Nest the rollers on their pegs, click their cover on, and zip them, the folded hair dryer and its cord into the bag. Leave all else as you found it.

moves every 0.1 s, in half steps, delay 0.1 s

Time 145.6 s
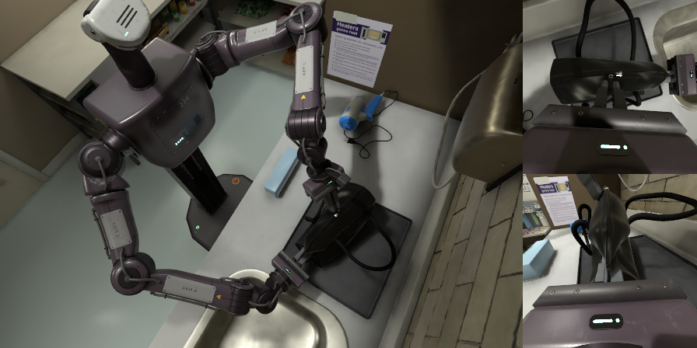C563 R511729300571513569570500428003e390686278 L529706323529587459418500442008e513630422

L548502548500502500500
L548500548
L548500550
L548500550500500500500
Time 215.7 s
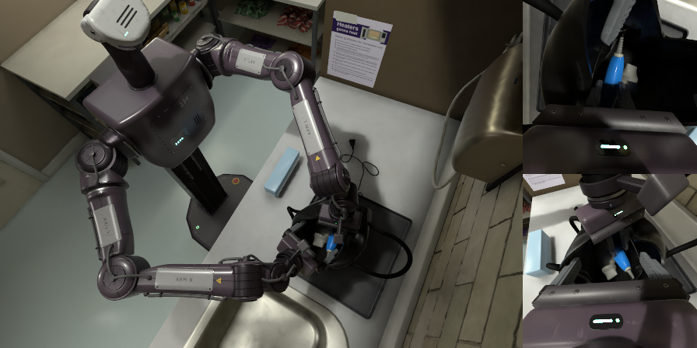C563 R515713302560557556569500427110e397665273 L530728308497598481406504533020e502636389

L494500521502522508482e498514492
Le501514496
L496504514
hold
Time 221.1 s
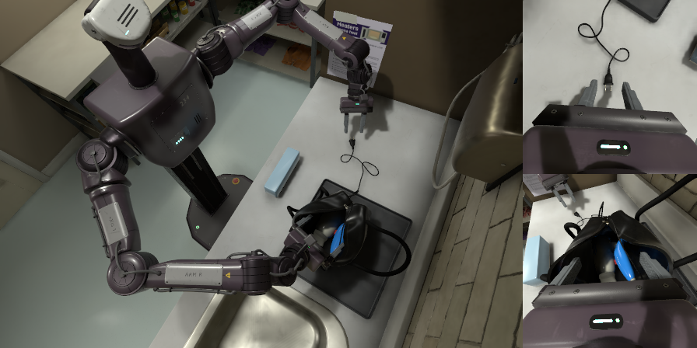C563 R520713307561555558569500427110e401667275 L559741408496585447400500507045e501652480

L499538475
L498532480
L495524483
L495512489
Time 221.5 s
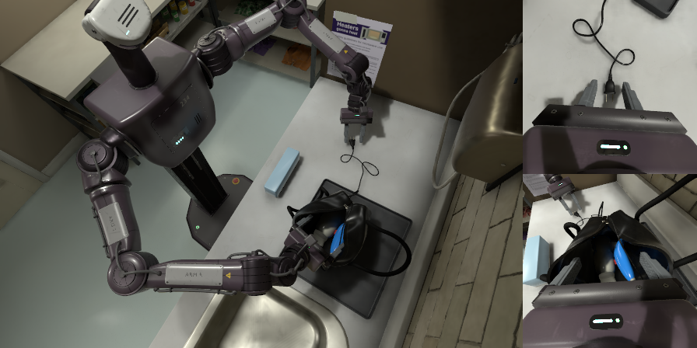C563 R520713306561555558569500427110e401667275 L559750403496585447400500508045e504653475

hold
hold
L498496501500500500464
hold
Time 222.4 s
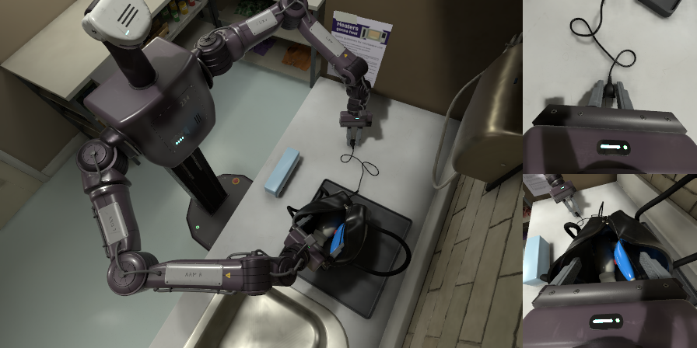C563 R520713307561555558569500427110e401667275 L559751402496585447400500508021e504653475

hold
L495492497
L488462487
L478428475
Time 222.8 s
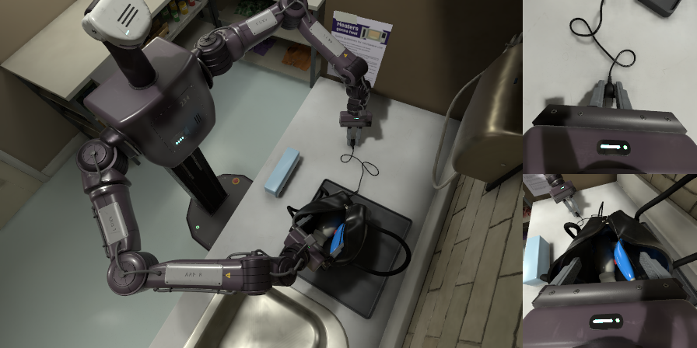C563 R520713307561555558569500427110e401667275 L559750402496585447400500508020e504653475

L470406469
L467400468
L469400467
L469400465
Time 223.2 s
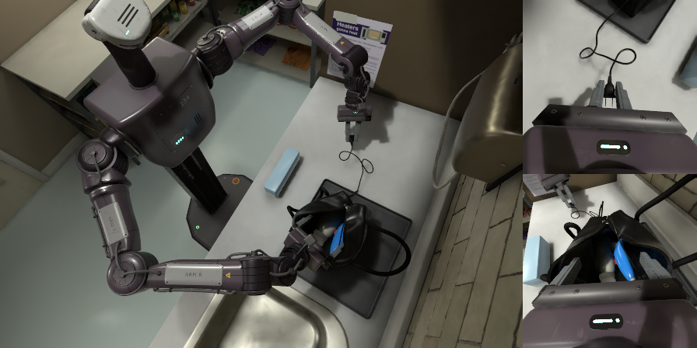C563 R520713307561555558569500427110e401667275 L554732396497585447400501507020e501650480

L468400464
L468400464
L468400462
L467402460
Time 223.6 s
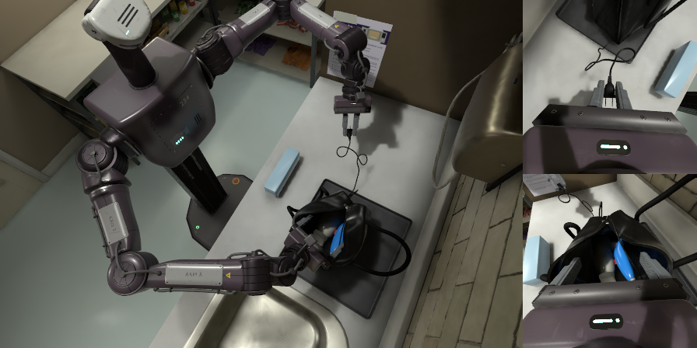C563 R520713307561555558569500427110e401667275 L547708387496585447400500507020e500647480

L469404459
L468404457
L469404453500498500500
L469406451500494500500e516456464
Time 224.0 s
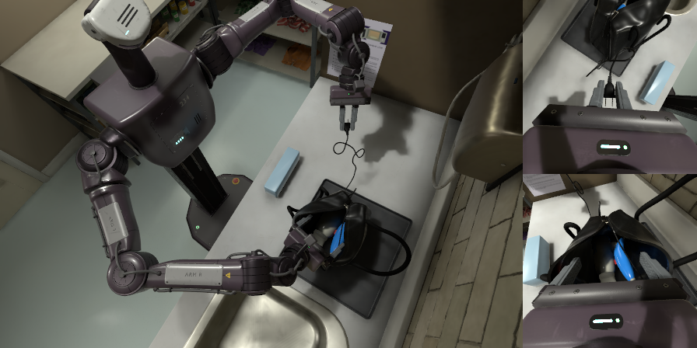C563 R520713307561555558569500427110e401667275 L542689379496585447400500507020e502643477

L470406448498490501500
L470408448498488499500
L471410444498486499500e506444458
L470410442496486501500e496426457
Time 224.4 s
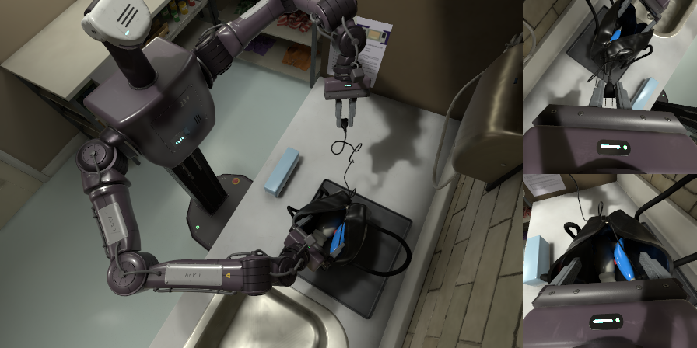C563 R520713307561555558569500427110e401667275 L535667366501584446400501499020e505630467

L470410442496488501500e487420456
L470412442498488499500e487426450
L472414440498488499500e482428445
L472412440498488499500e478432440
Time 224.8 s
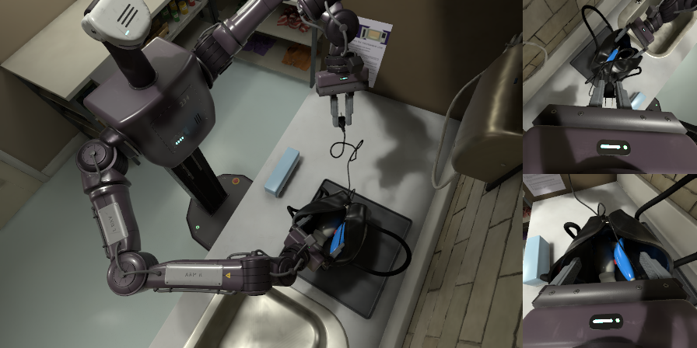C563 R520713307561555558569500427110e401667275 L530650355505583445400500490020e503617460

L472414442498488499500e479440435
L470414440498488499500e470438434
L472414442498488499500e459436431
L472412442498488499500e455444426
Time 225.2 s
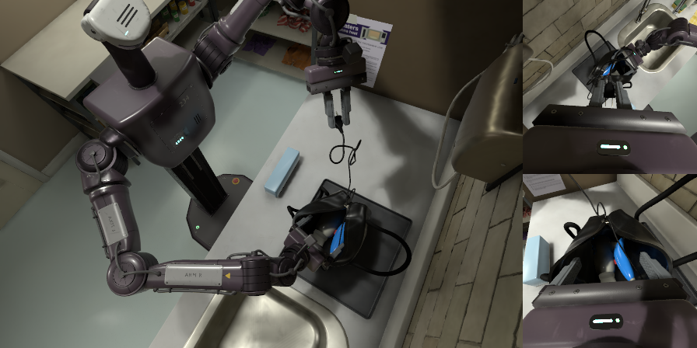C563 R520713306561555558569500427110e401667275 L524629340512582445402500480020e494599444

L472412442496486499500e451448419
L472416442496486499500e438450418
L473420445498488499500e433458416
L476428453498490499500e436470413
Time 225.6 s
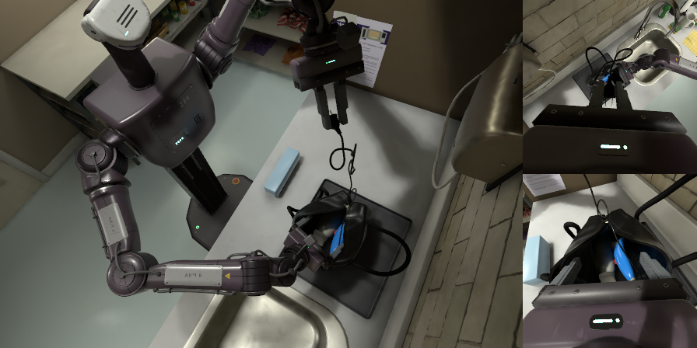C563 R520713306561555558569500427110e401667275 L518610327517581444405500470020e481588427

L485456471e462486442
Le489498476
L502498506
hold
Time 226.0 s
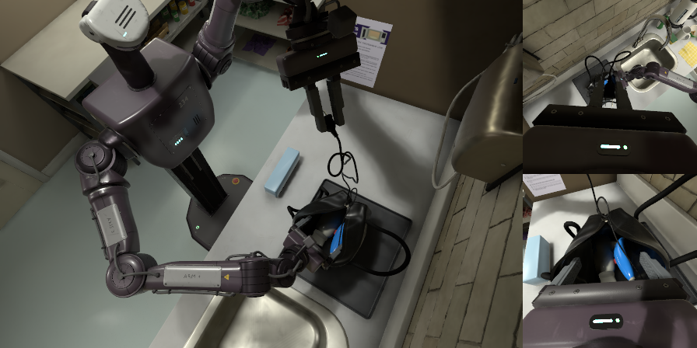C563 R520713306561554558569500427110e401667275 L516602321520581445406500467020e475586420

hold
L497500503
L495502504
hold
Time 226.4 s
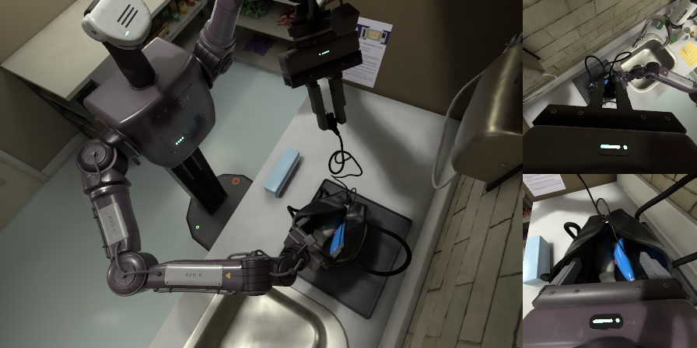C563 R520713306561555558569500427110e401667275 L516602322519581444406500467020e475586421

hold
L500500506
hold
hold
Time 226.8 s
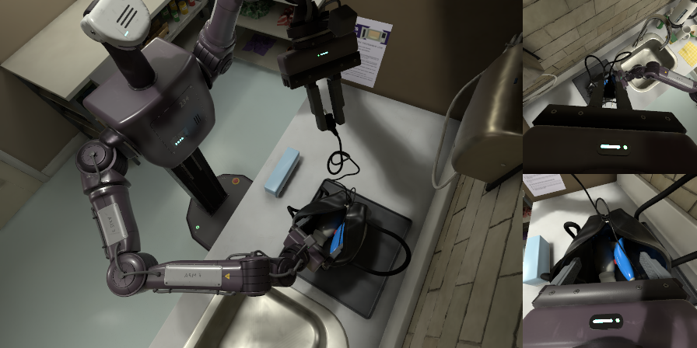C563 R520713306561555558569500427110e401667275 L516603322519581444406500467020e476586421

hold
hold
hold
L504474499493498498500
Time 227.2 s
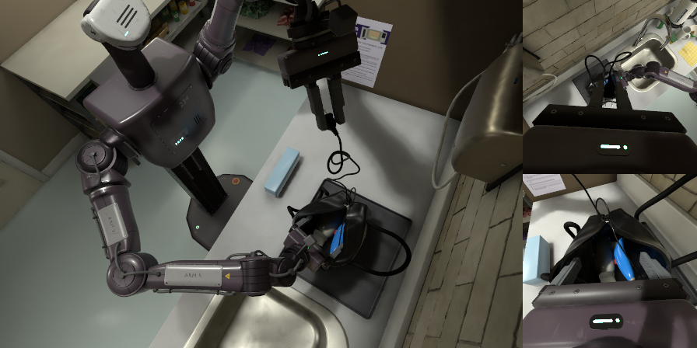C563 R520713306561555558569500427110e401667275 L516603322519581444406500467020e476586421

L510450493486498494500
L510440493483498492500
L510438493481498493500
L512438492481498493500
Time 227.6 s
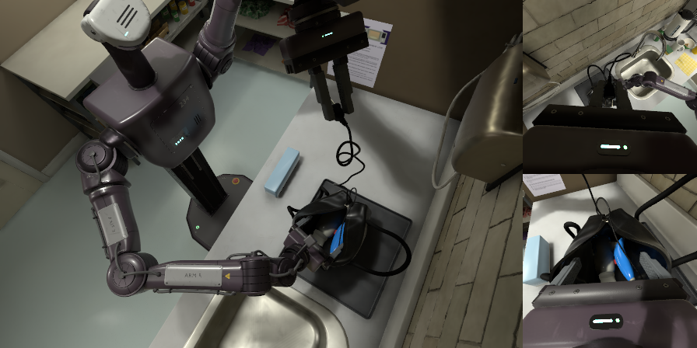C563 R520713306561555558569500427110e401667275 L519591320524573436406500466020e474586421

L512438492481498493500
L512438492481498493500
L512438492481498493500
L510440493481498493500
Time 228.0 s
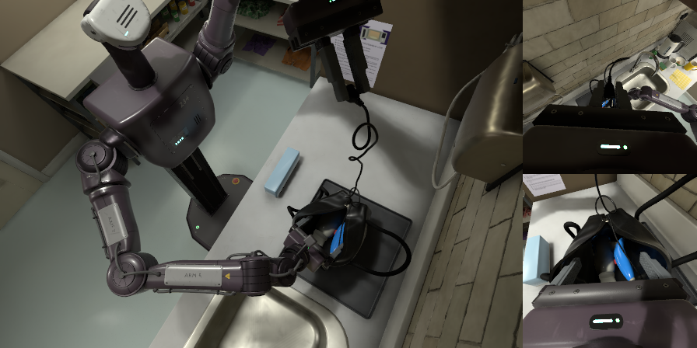C563 R520713306561555558569500427110e401667275 L522577317528562427407500464020e473585419

L508446493484498494500
L506468498491500497500
L501490502
hold
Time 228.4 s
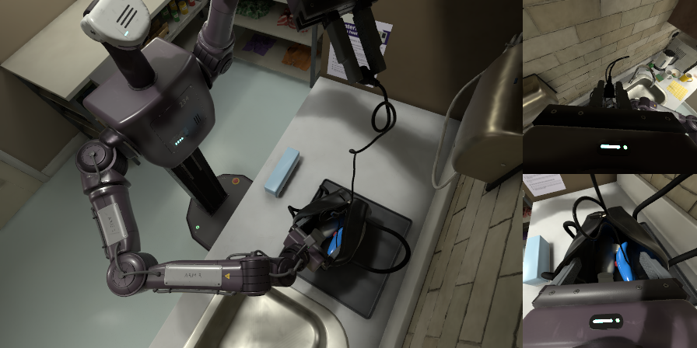C563 R520713306561555558569500427110e401667275 L523570316530556423407500464020e472585417

hold
hold
hold
hold
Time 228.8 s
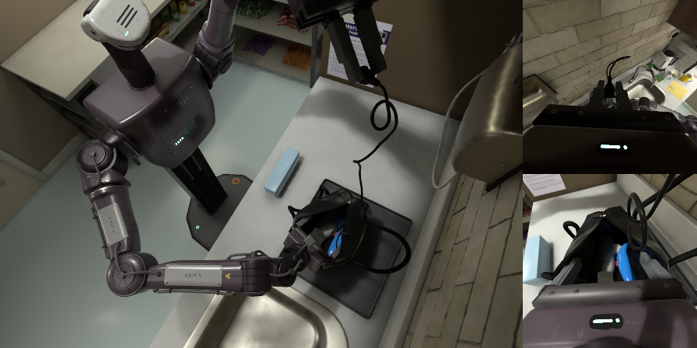C563 R520713306561555558569500427110e401667275 L523570316530556423407500464020e472585417

hold
hold
hold
hold
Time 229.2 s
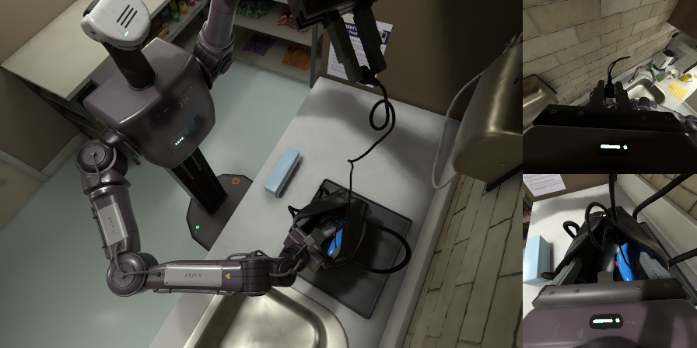C563 R520713306561555558569500427110e401667275 L523570316530556423407500464020e472585417

hold
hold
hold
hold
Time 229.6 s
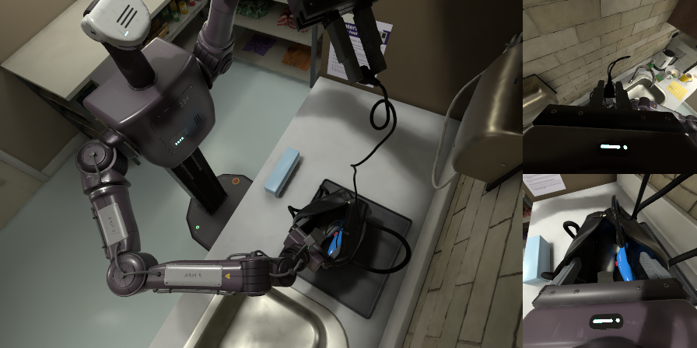C563 R520713306561555558569500427110e401667275 L523570316530556423407500464020e472585417

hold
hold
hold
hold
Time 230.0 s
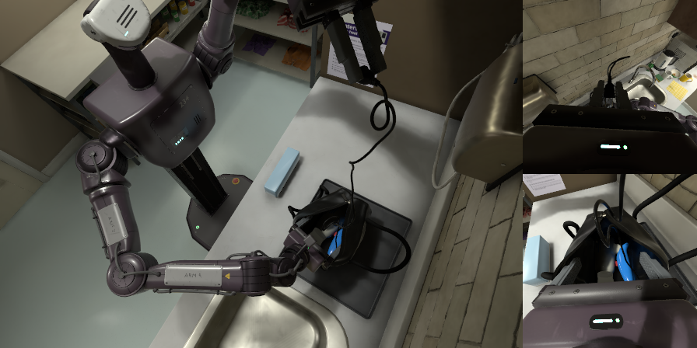C563 R520713306561555558569500427110e401667275 L523570316530556423407500464020e472585417

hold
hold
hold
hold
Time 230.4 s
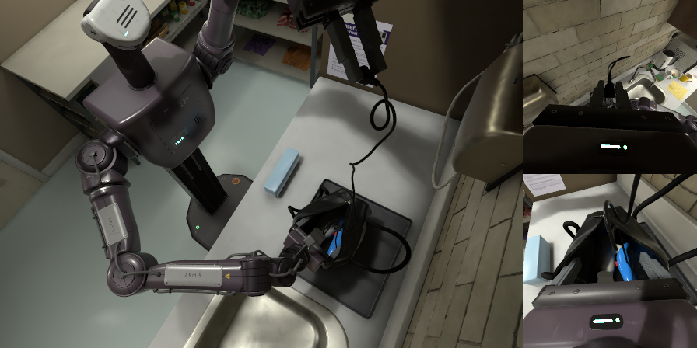C563 R520713306561555558569500427110e401667275 L523570316530556423407500464020e472585417

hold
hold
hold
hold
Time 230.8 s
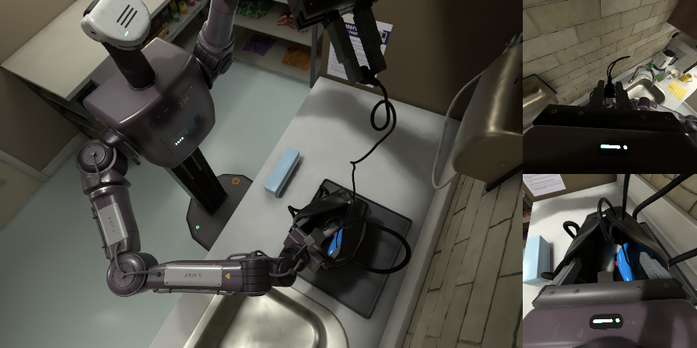C563 R520713306561555558569500427110e401667275 L523570316530556423407500464020e472585417

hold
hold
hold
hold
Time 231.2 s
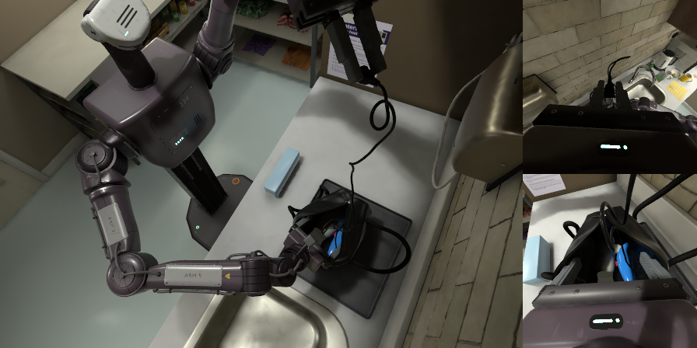C563 R520713306561555558569500427110e401667275 L523570316530556423407500464020e472585417

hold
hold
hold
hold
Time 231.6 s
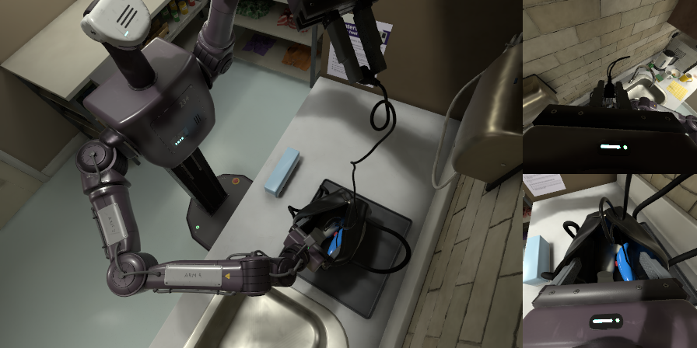C563 R520713306561555558569500427110e401667275 L523570316530556423407500464020e472585417

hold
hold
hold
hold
